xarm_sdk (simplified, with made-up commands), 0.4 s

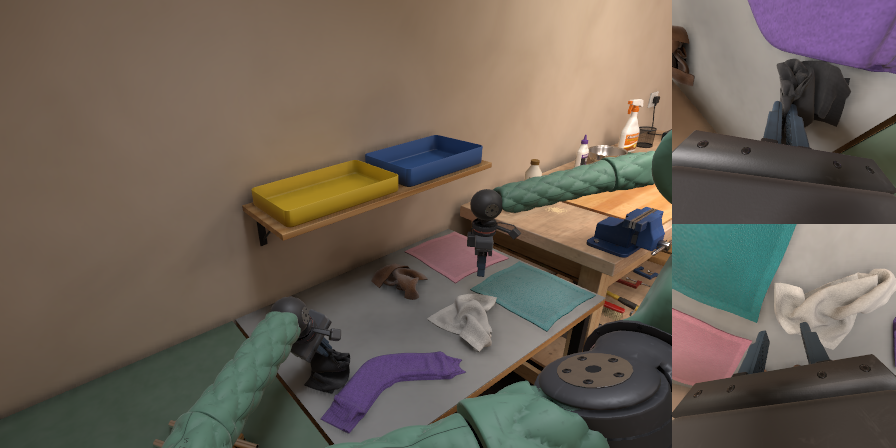R 659 -300 134, 0 0 -100, -64 77 0, 44. L 713 237 81, 17 -50 -85, -26 81 -53, 7. Camera -49 678 856, 75 -50 -43, -57 -82 -6
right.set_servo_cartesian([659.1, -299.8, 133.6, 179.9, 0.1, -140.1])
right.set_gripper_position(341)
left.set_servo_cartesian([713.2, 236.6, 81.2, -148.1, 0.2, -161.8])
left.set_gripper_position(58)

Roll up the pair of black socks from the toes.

right.set_servo_cartesian([659.5, -300.1, 133.1, 179.9, 0.1, -140.1])
left.set_servo_cartesian([711.3, 245.8, 78.0, -145.2, 0.2, -162.3])
left.set_gripper_position(41)
